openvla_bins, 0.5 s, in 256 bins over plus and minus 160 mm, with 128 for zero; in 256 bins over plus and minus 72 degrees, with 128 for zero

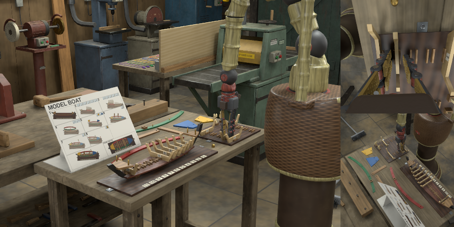R 275 91 2414, 1 96 29, -77 -18 61, 26. Camera 828, 0 -96 -29

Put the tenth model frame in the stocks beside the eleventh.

129 130 129 128 128 128 0
